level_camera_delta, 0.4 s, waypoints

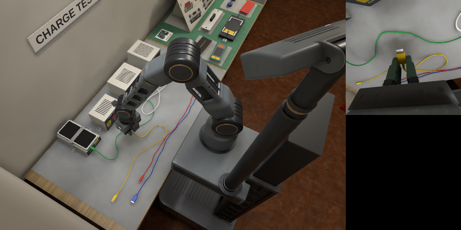R -148 972 513, -1 100 0, 64 0 77, 15. Base. Camera 1050, 3 85 52, 100 -4 0

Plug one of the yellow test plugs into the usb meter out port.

R442518524500479500486 B500500500
